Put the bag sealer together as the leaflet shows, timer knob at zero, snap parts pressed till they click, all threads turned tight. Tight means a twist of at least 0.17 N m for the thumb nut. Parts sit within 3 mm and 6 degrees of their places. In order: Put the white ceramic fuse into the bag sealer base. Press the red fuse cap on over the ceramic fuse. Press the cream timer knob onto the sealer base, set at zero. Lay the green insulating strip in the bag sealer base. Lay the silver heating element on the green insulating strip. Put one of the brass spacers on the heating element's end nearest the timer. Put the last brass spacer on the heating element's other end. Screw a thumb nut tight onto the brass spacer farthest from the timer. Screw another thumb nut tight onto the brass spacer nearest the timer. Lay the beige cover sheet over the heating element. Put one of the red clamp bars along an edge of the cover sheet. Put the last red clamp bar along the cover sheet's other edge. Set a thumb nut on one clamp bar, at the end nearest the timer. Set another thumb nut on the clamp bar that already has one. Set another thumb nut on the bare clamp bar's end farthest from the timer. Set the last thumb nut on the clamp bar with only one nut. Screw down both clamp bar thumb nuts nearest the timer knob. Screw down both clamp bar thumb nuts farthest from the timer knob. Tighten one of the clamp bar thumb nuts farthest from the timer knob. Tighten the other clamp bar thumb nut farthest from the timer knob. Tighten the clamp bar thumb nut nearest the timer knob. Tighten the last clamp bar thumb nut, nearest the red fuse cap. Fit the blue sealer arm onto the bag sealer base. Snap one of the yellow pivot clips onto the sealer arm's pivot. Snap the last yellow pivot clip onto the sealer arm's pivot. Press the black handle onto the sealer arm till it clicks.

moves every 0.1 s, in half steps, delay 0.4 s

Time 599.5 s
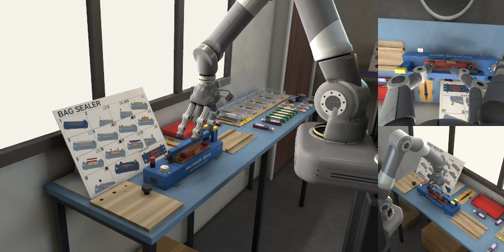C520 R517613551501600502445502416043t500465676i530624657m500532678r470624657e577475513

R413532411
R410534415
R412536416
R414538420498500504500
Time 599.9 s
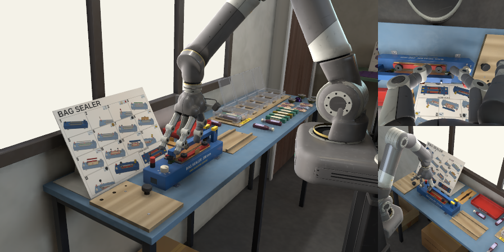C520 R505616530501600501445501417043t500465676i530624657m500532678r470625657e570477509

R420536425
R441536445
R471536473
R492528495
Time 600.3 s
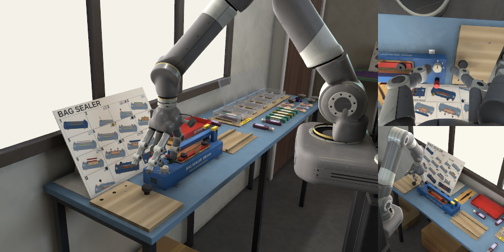C520 R485624511501600499445500417044t500465676i530624657m500532678r470625657e554485505

R500512504
hold
R500500500
hold
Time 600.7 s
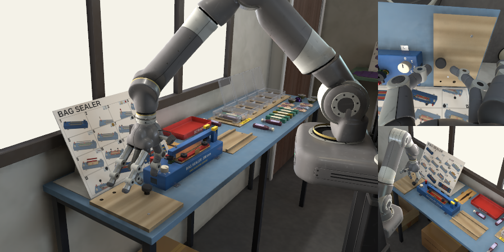C520 R472632498500600499445499417044t500465676i530624657m500532678r470625657e543493501

hold
hold
R501506502
R502514499
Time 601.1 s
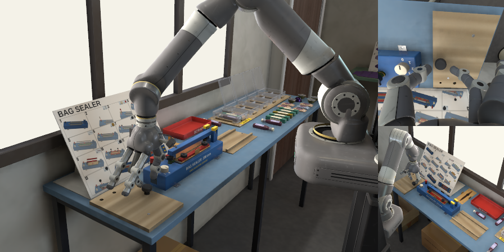C520 R472634499499600499445498417044t500465676i530624657m500532678r470625657e542494501

R502522499
R500524500
R500522500
R500516500t500504500m500496500
R500508500t500505500m500495500
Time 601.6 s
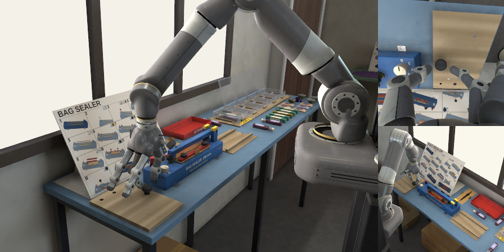C520 R472636498499600498445498417044t500465676i530624657m500532678r470625657e541496502

R500502500500498500500t500505500m500495500
Rt500505500m500495500
Rt500505500m500495500
Rt500501500m500499500
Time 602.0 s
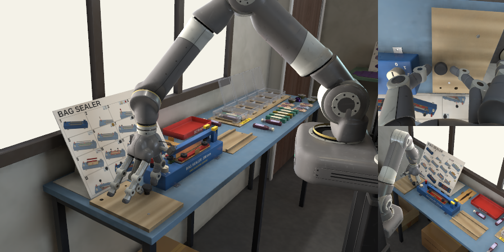C520 R472640499499600499445498417043t500466676i530624657m500532678r470625657e539497502

Rt500509497i500497502m500486495r500497503
Rt500520492i500493506m500470487r500494505
Rt500529488i500492506m500459479r500493506
R502498499t500527489i500492506m500462481r500492506
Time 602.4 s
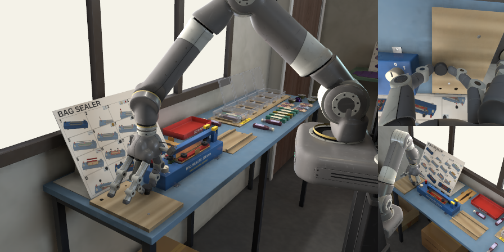C520 R472640499499600499445498416030t500472676i530624657m500525678r470625657e539498502

R500486500i500492506m500462481r500492506
R502468503t500525490i500492505m500463482r500492506
R509448518t500524490i500492505m500464483r500492505
R516436533i500492505m500465484r500492505
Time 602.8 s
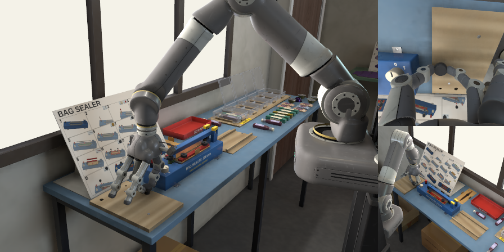C520 R472640499499600499445498416025t500474675i530619662m500522677r470620661e539498502

R518452536t500523491i500492504m500466484r500492505
R514474529i500492504r500492505
R508492516i500493504r500492504
hold
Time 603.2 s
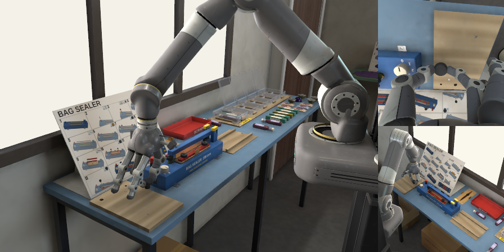C520 R474632501499600499445498416025t500475675i530608669m500523677r470609669e546491503

Rt500522491i500496503m500467485r500496502
Ri500496502r500496501
R500498500
R502484503
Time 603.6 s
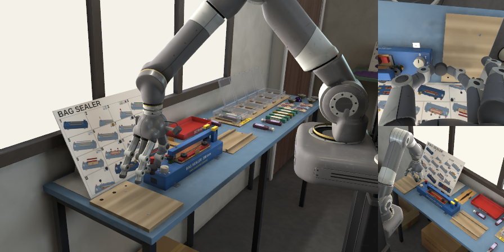C520 R476626506499600498445498416025t500475675i530600673m500523677r470600674e549489505

R507470515
R523462547e533476507
R539458580
R547456600
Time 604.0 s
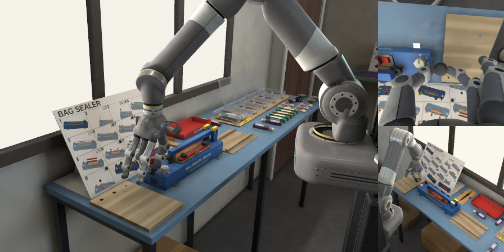C520 R476626506499600499445498416025t500475675i530594676m500523677r470594676e549489505

R551456607
R551460603
R546470592
R526496557
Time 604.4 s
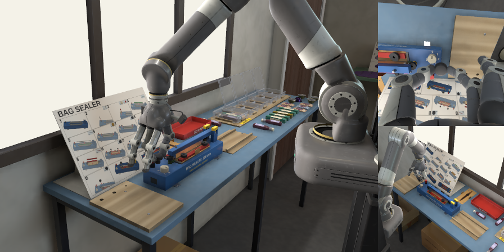C520 R481619516499600499445498416025t500475675i530594676m500523677r470594676e556484507

R508522521
R498522501
R499510498
hold
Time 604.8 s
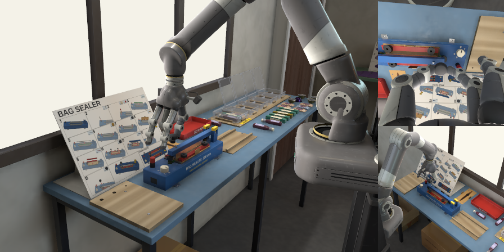C520 R492610538498600498446498416025t500475675i530594676m500523677r470594676e566480513

hold
hold
R502506499
R504512500
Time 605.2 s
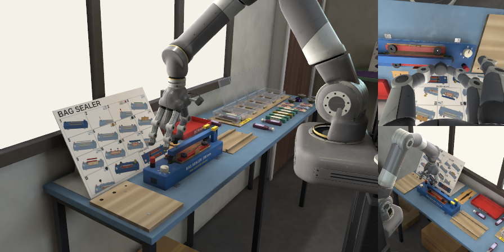C520 R493613541499600498445498416025t500475675i530594676m500523677r470594676e565481515

R503516501
R500514500
R500512500
R500510500t500526489m500462481r500501500
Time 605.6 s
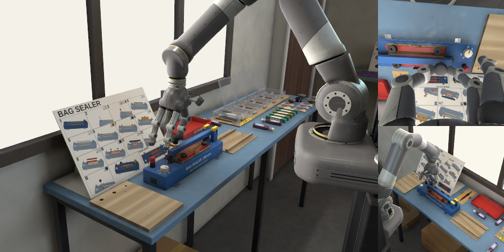C520 R493614541499600499445498416025t500475675i530594676m500523677r470594676e564481515

R500510500t500528487m500458478
R500512500t500529487
R500514500
R500518500m500457478
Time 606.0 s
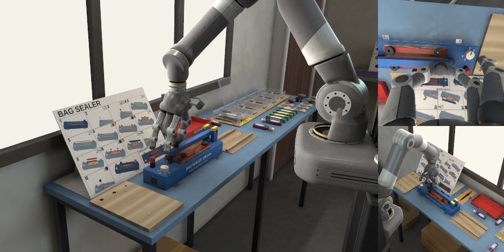C520 R493617541499600498445498416025t500475675i530594676m500523677r470594676e563482516

R500520500
R502520499
hold
hold
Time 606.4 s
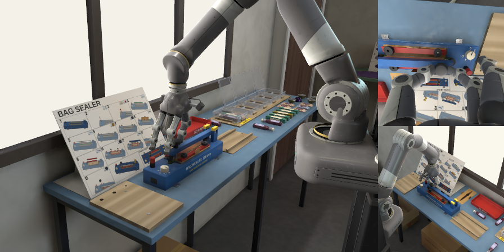C520 R493618541499600499445498416024t500475675i530594676m500523677r470595676e563483516

R500510500
R502502499
R500496500
R500490500
R500488500
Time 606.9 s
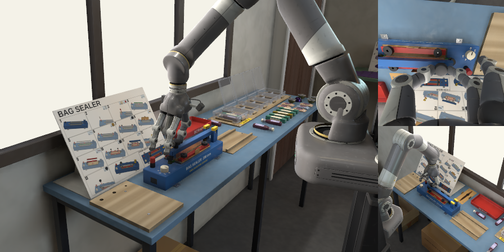C520 R493618541498600499445498416024t500475674i530594676m500523677r470595676e563483516

hold
hold
hold
R500504500
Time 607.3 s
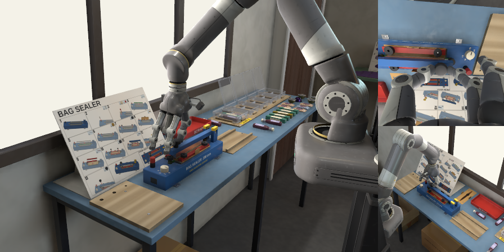C520 R493617541499600498445498416024t500475675i530594676m500523677r470595676e564482516

R500508500t500522491m500467485
R500506500t500508497m500488496
R500502500t500499500m500501500
Rt500498500m500502500
R500498500t500497500m500502500
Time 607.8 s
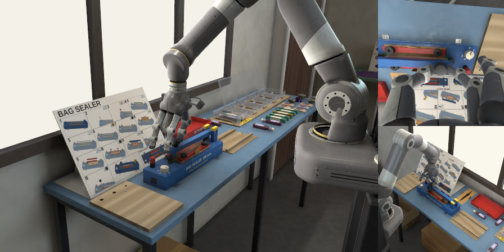C520 R493617541499600498445498416024t500475675i530594676m500523677r470595676e563482516

R500486500t500496500m500503500
R500470500t500493500i500515492m500506500r500514493
R500442500t500495501i500520489r500517491
R502416499i500522487r500517490
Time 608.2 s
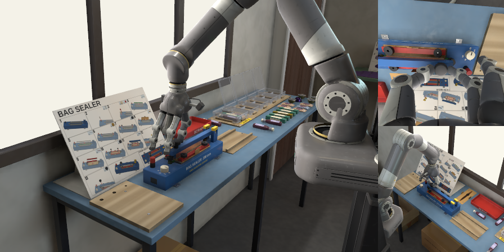C520 R493618541499600498445498416029t500473675i530594676m500525677r470595676e563482516

R503392498i500515489m500502501r500516489
R507382496i500510492r500513490
R524390485r500509493
R541408474499502498500i500503497
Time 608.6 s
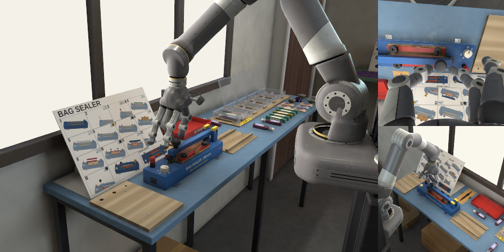C520 R493611541499600499445498416039t500467675i530606670m500530677r470606671e566480514

R539440475i500505496r500504496
R525472484r500502498
R510492494i500503497r500502498
Ri500505496r500504497
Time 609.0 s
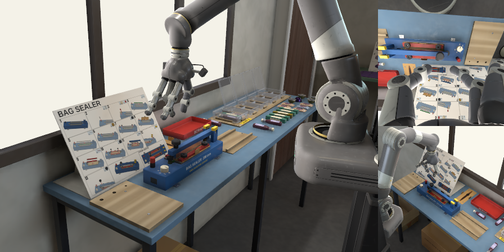C520 R496586539498600499445498416043t500466676i530619662m500532678r470621660e579473506

R502500499
Rr500502498
Ri500504496
hold
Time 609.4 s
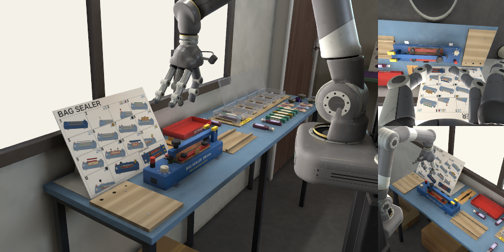C520 R502578535498600499445498417043t500466676i530620661m500532678r470622659e586469501

hold
Ri500504496
hold
hold
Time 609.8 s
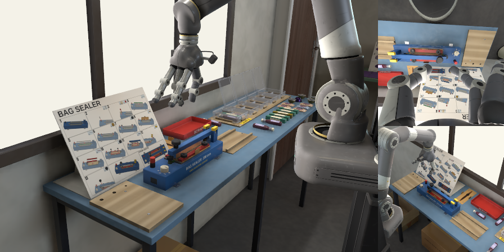C520 R502578535499600498445498417043t500466676i530622659m500532678r470625656e586469501

hold
hold
hold
hold
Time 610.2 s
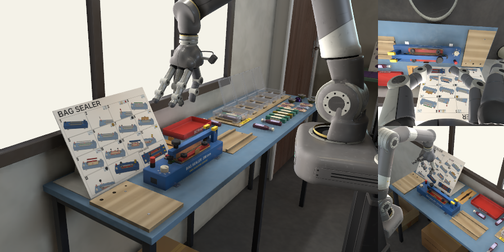C520 R502578535499600498445498417043t500466676i530622660m500532678r470625657e586469501

hold
hold
hold
hold
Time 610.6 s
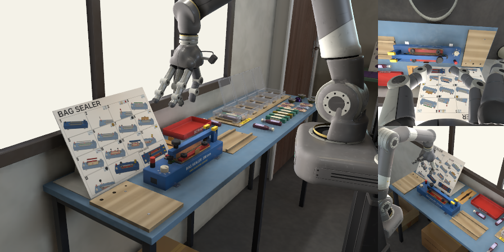C520 R502578535499600498445498417043t500466676i530622660m500532678r470625657e586469501

done
